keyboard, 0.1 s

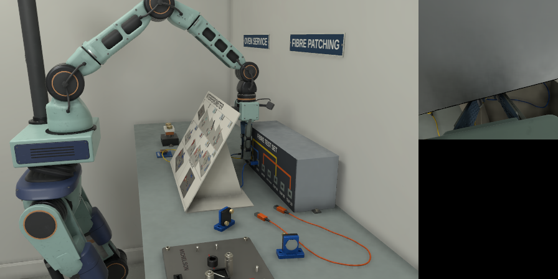R 122 400 1260, 0 100 -6, 22 -5 -98, 12. Base. Camera 460, 0 27 96, 100 1 0

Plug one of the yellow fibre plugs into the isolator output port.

> d4 w1 x12
